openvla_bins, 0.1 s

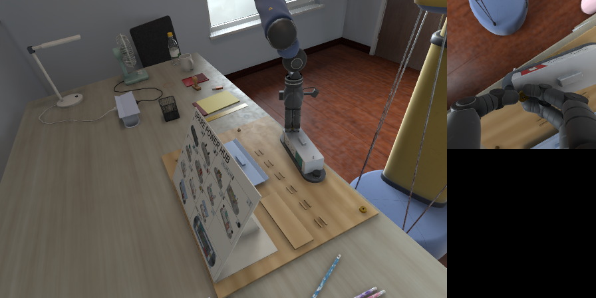R 267 -84 1009, 13 79 60, -22 62 -76, 5, tips 0 -15 158, 15 11 159, -15 14 160. Camera 707, -13 -75 -65

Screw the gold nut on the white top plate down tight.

129 128 128 133 153 149 0 128 128 128 128 128 128 128 128 128
